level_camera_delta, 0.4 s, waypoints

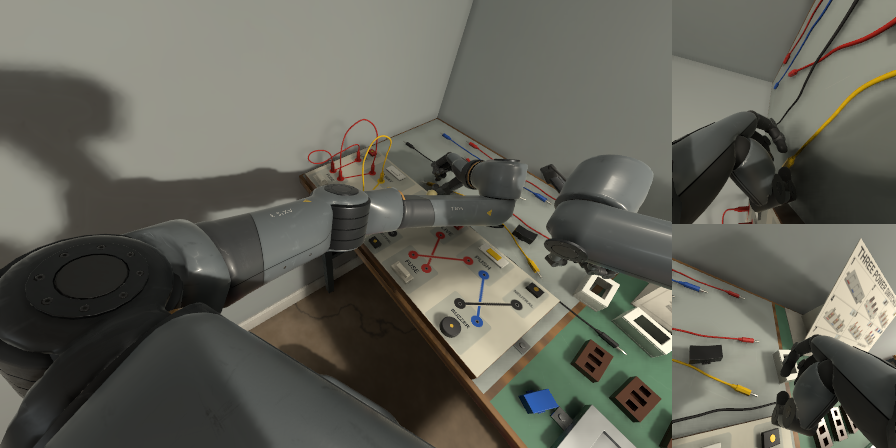R 429 436 234, -5 100 -5, 100 5 -5, 10, tips 17 28 108, 26 65 109, 6 44 75, -13 40 67. L 263 500 529, -52 81 27, -27 14 -95, 10, tips 17 -28 107, 26 -65 109, 6 -44 75, -13 -40 66. Base. Head 28 52. Camera 1332, -2 79 61, 100 2 0

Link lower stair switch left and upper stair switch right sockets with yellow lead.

R499499500500500500501t500500500i500500500m500500501r500501500 L499511501500500500499t500500500i500500499m500500500r500500500 B500500500
